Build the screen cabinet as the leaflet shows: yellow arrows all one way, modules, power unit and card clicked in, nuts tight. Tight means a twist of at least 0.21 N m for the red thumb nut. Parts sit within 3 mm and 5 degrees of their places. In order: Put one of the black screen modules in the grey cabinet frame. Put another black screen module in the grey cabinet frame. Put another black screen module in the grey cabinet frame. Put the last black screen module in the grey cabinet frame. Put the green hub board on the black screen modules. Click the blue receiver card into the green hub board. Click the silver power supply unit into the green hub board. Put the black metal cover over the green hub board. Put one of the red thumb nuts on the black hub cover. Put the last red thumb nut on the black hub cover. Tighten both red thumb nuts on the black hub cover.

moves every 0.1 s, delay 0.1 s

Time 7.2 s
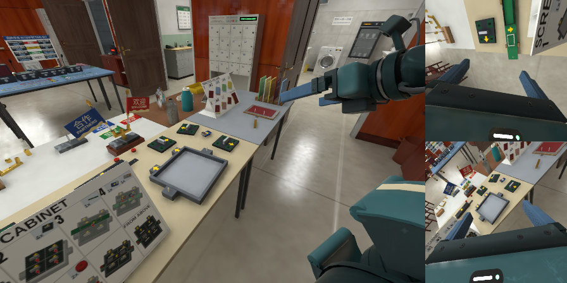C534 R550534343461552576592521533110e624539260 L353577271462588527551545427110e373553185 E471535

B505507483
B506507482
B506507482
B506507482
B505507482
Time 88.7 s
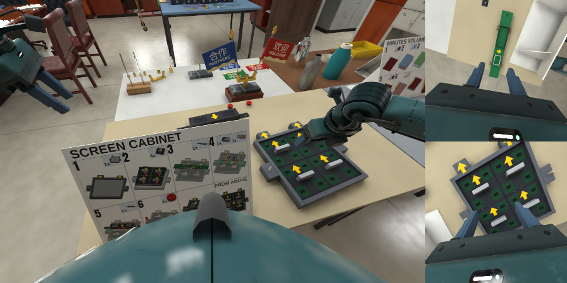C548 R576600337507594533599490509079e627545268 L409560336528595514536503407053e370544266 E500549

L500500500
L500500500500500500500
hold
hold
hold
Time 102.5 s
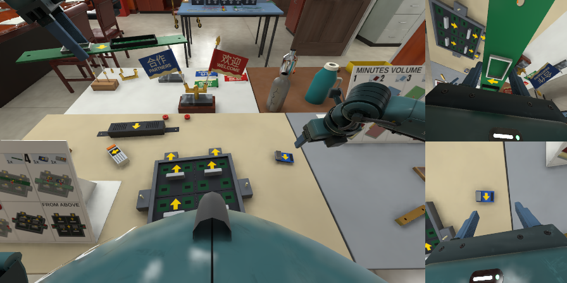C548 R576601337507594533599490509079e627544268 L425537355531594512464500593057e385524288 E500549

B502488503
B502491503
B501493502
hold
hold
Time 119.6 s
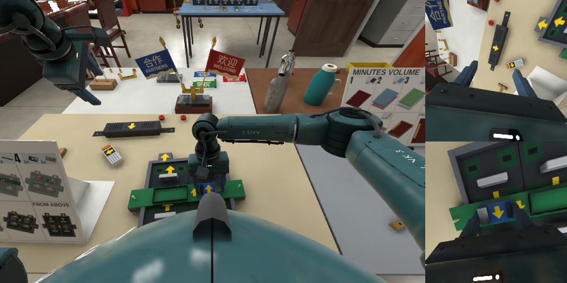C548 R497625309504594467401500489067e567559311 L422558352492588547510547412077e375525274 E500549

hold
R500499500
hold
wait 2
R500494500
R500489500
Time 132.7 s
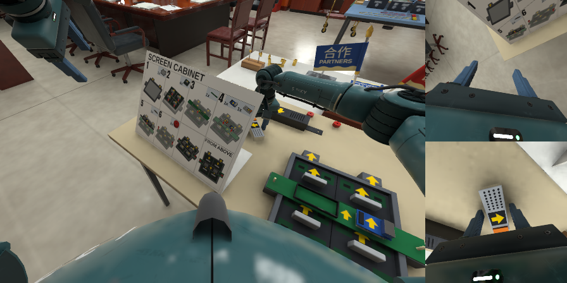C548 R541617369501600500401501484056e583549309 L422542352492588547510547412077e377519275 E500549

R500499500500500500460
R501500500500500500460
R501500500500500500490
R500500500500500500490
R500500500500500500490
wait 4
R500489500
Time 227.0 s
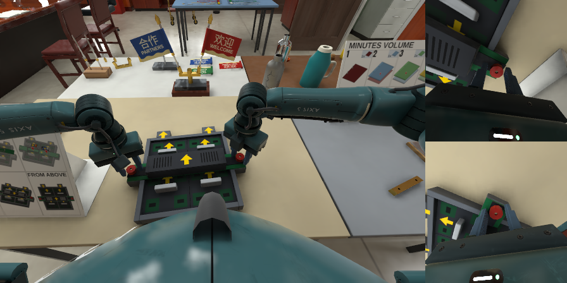C548 R520609328500600500578500437037e591543306 L439607318500600500413500451037e377536279 E500549

R500500500500466500500 L500500500500449500500
R500500500500466500500 L500500500500448500500
R500500500500467500500 L500500500500448501500e499501500
R499500500500467500500 L500500500500449501500
R500500500500467500500 L500500500501449501500
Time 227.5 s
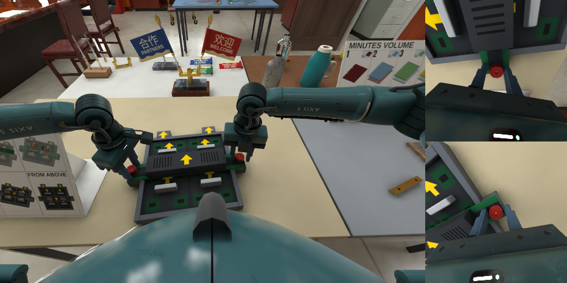C548 R520609328500600499600500494037e591542306 L439607318500600500490500401037e377537279 E500549

R500499500500467500500e501495500 L500500500501449500500e498499500
R500500500500471500463 L500500500500456500463
R500500500500493500500 L500500500500492500500
R500500500500518500500 L500500500500531500500
R500500500500530500500 L500500500500549500500
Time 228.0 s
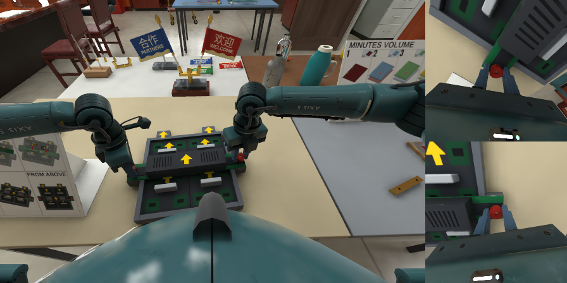C548 R520609328500600500595500530026e591541307 L439607318500600500541500409028e376537278 E500549

R500500500500532500500 L499500501500553500500
R500500500500532500500 L499500501500554499500e500497501
R500500500500531500500 L499500501500552499500
R500500500500526500500 L499500501500544500500
R500500500500522500500 L499500501500536500500
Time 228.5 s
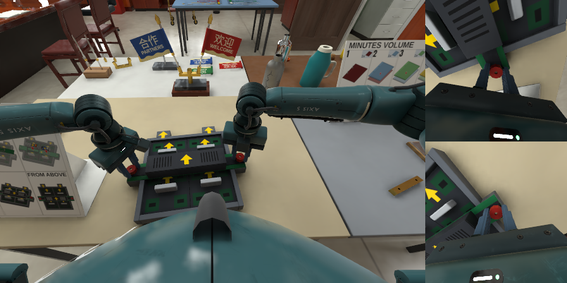C548 R520609328500600499596500473025e591542307 L439607318500600500449500414027e376537278 E500549

R500500500501520500500 L499500502500532500500
R500500500501519500500 L500500502500532500500
R500500500500518500500 L500500502500532500500e500497502
R500500500500519500500 L500500502500531500500
R500500500500519500500 L500500502500531500500
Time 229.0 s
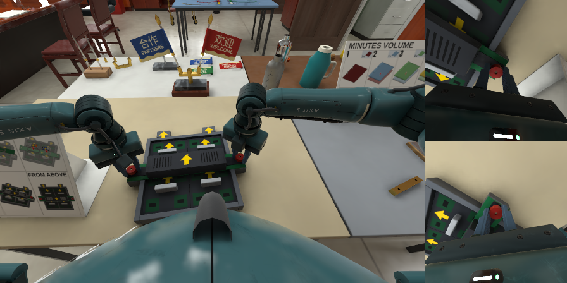C548 R520610328500600500581500441025e591544306 L439607318500600500409500459027e377537279 E500549

R500500500500519500500 L500500502500532500500
R500500500500519500500 L500500502500532499500
R500500500500520500500 L500500502500532499500
R500500500500520500500e500502500 L500500502500532499500e501496501
R500500500500518500500 L500500502501530500500
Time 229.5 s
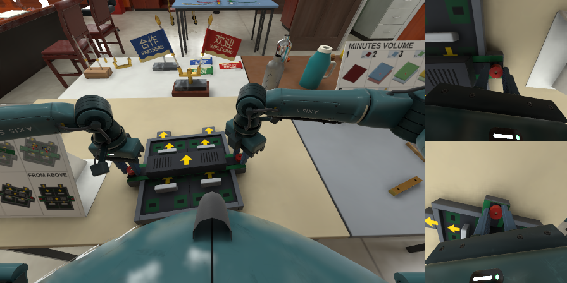C548 R520610328500600500555499417025e591544306 L439607318500600499401500515027e377537279 E500549

R500500500500512500500 L501500501501519500500
L500500500500507500500
hold
hold
L500500500500510500500
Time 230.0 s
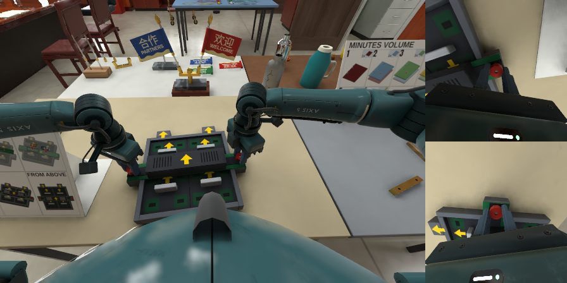C548 R520609328500600500544500410025e591544306 L439607318500600500407500537027e377535279 E500549

L500500500500520500500
L500500500500524500500
L500500500500524500500
L500500500500524500500
L500500500500523500500
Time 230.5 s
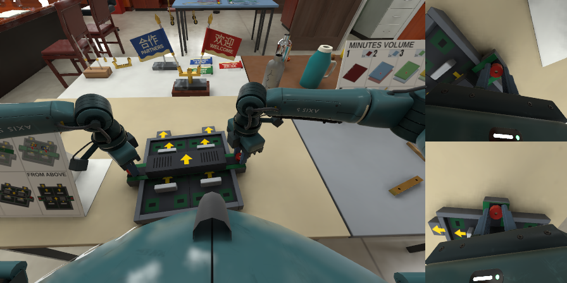C548 R520609328500600500544500410025e591544306 L439607318500600500426500568025e377535279 E500549

L500500500500515500500
hold
hold
R499500501500500500516 L500500500500501500516
L501500500500500500500
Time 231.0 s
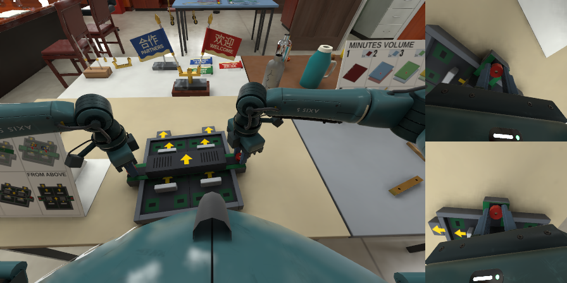C548 R520609328500600500544499410025e591544306 L439607318500600500438500579025e377535279 E500549

hold
hold
hold
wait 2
R503484500e502487500 L500484502
R508469500500498500500e509480497 L501467505501497500500
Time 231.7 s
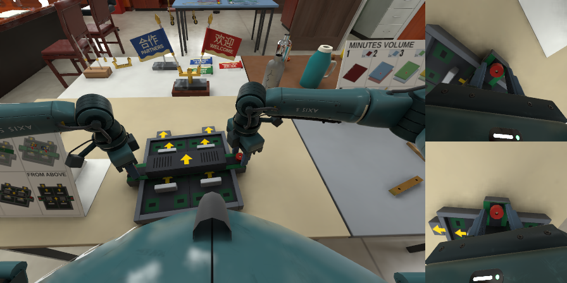C548 R520609329500600500544499410041e591544306 L439607318500600500438500579041e377535279 E500549

R524463503504491499500 L505458513503485500500
R542466506507483498500 L507458521505472500500e506482507
R554474509509477496500 L508462526507465500500e509482510
R560483510510473495500 L508468527508463499500e509485510
R562488510511471493500 L508473527508463498500e510488511
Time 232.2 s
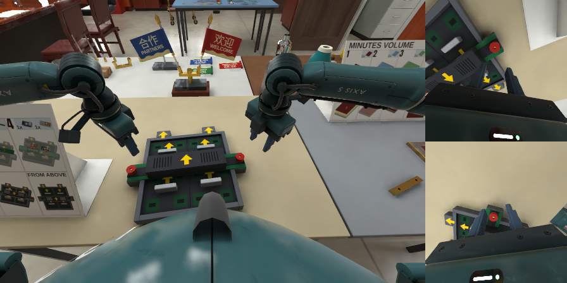C548 R536593331502600509563506422041e604535298 L442587326499600507415495552041e379527281 E500549

R562488510511470492500 L508474527509463497500e510488510
R558489509510474491500 L505475525509463495500e508489507
R552491508508479492500 L501474524509464494500e506490504
R541492506506484493500 L496474522509464493500e503489500
R531494505504489495500 L492473520509464493500e501491498
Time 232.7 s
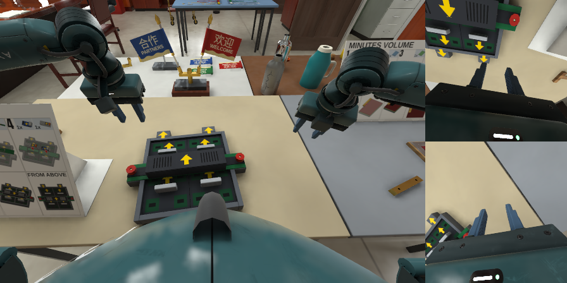C548 R567587337506595529593506463041e624533275 L445572340497598521401500486041e384521286 E500549

R516497503 L488473517510464492500e497492494
R505499501 L484473514510465490500
R500500500 L479472512510465489500
L476473509510465488500
L474472508510466488500
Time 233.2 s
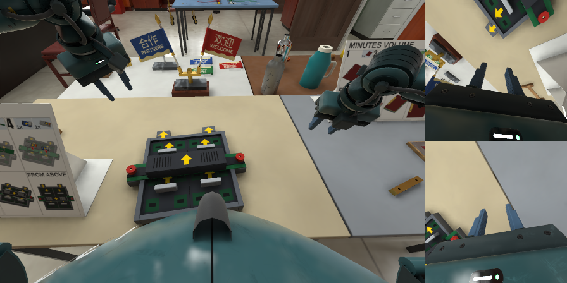C548 R576585338507594533596503472041e627533268 L437557348495593535432522430041e382517282 E500549

L472471507509468487500
L474473507508474489500
L478479505506481492500
L488488503503489496500
L496496501
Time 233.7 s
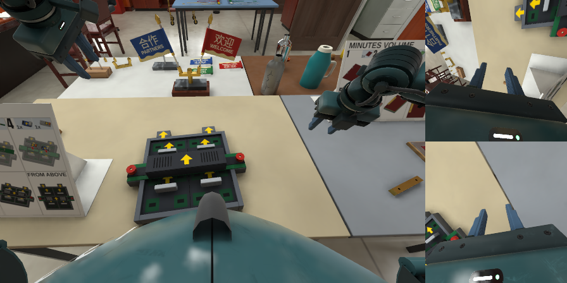C548 R576585338507594533596503472041e627533268 L424543352493589546482544412041e377517275 E500549

L500500501500500500500
hold
hold
hold
hold
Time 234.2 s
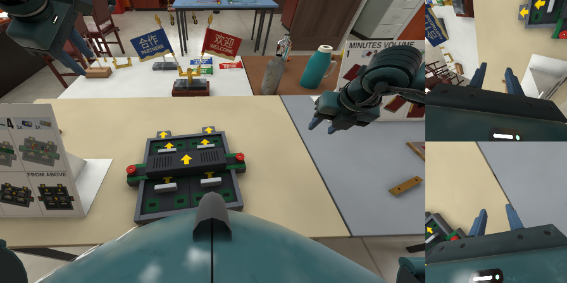C548 R576585338507594533596503472041e627533268 L423542352492588546486545412041e377517275 E500549

hold
hold
hold
hold
hold
